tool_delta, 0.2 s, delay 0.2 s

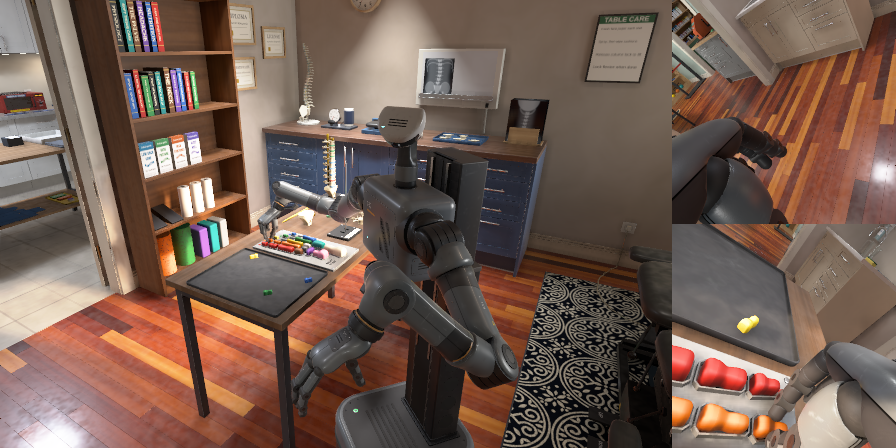R -317 800 1715, -4 100 -5, -80 -6 -59, 0, tips 16 34 123, 24 57 125, 6 45 63, -14 42 56. L -16 574 575, 0 100 0, 95 0 32, 96, tips 17 13 122, 29 -106 123, 6 -107 125, -18 -107 121. Base. Camera 833, 0 39 92, 100 1 0

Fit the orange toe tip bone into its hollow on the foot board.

R500500498500500500510t500493500i501508500m500500504r500499504 L500500500 B500500500
